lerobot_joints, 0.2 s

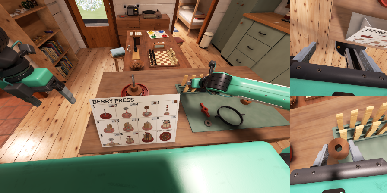R joints 76 76 -85 134 -142 69 72, 542 -342 189, 71 -7 -71, -7 -100 2, 51. L joints 110 72 -80 137 -64 104 -110, 349 298 337, 0 0 -100, 1 -100 0, 110. Torso joints 632. Base. Camera 128 -6 616, 61 -5 -79, -8 -100 0
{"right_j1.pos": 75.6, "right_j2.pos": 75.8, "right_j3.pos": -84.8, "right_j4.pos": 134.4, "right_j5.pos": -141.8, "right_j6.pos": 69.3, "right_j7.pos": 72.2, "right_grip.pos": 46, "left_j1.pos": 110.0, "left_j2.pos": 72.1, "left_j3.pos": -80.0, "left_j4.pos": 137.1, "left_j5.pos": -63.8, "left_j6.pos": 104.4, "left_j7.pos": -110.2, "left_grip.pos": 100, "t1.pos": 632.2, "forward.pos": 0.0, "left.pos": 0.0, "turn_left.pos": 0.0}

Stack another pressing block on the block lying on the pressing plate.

{"right_j1.pos": 79.9, "right_j2.pos": 75.1, "right_j3.pos": -87.0, "right_j4.pos": 133.0, "right_j5.pos": -133.4, "right_j6.pos": 58.8, "right_j7.pos": 56.9, "right_grip.pos": 37, "left_j1.pos": 109.9, "left_j2.pos": 72.1, "left_j3.pos": -80.1, "left_j4.pos": 137.1, "left_j5.pos": -64.0, "left_j6.pos": 104.3, "left_j7.pos": -110.2, "left_grip.pos": 100, "t1.pos": 633.0, "forward.pos": 0.0, "left.pos": 0.0, "turn_left.pos": 0.0}
